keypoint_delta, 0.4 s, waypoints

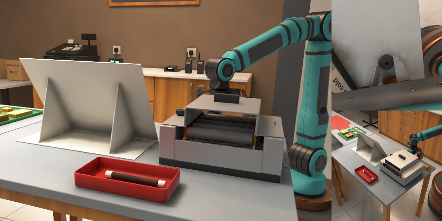R 193 299 1058, 0 100 0, 37 0 93, 29. Camera 296, 1 21 98, 100 -3 0

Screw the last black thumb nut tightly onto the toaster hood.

R518349456514500524486501474
